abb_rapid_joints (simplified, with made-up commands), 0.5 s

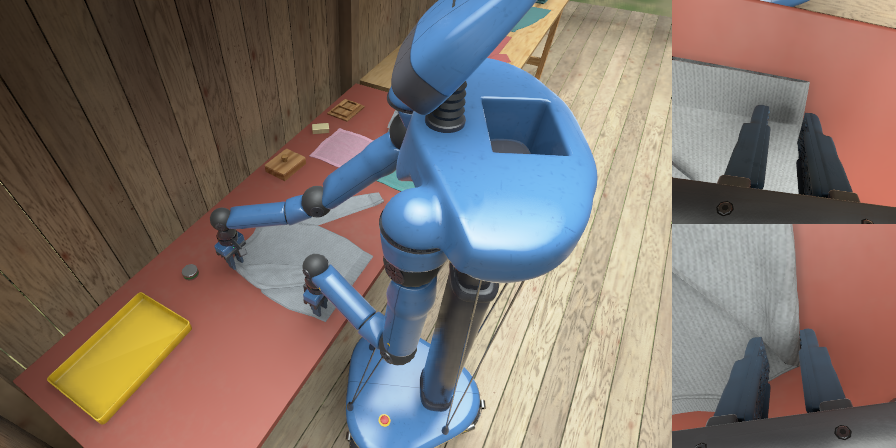R joints -6 41 43 0 -84 37, 654 -151 842, 0 0 -100, 51 86 0, 27. L joints -40 -5 110 0 -104 14, 326 10 841, 0 0 -100, 44 90 0, 25. Torso joints 720. Base. Camera 147 762 2055, 10 -68 -73, -99 -11 -3
T_ROB_R: MoveAbsJ [-6.4,41.0,43.3,0.0,-84.4,36.9], v10, fine, tool0;
T_ROB_R: g_MoveTo 27.0;
T_ROB_L: MoveAbsJ [-39.8,-5.4,110.1,0.1,-104.4,13.8], v10, fine, tool0;
T_ROB_L: g_MoveTo 25.4;
Set_torso [719.9];
Set_base [0.0,0.0,0.0];

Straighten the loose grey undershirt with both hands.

T_ROB_R: MoveAbsJ [-6.4,40.8,44.2,0.0,-85.1,36.9], v30, fine, tool0;
T_ROB_L: MoveAbsJ [-39.7,-5.3,110.5,0.1,-104.9,13.7], v30, fine, tool0;
Set_torso [703.9];
